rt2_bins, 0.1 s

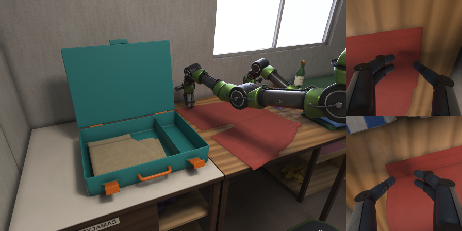R 760 -46 36, -3 0 -100, -100 7 3, 38, tips 0 -27 144, 12 29 146, -12 28 146. L 842 338 37, -2 0 -100, 99 -14 -2, 38, tips 0 27 144, 12 -28 146, -12 -27 146. Base. Camera -256 950 620, 80 -37 -46, -43 -90 -1

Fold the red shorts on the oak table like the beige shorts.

0 128 127 124 128 128 128 161 128 128 128 128 128 128 128 128 128 128 128 124 128 128 128 162 128 128 128 128 128 128 128 128 128 128 128 128
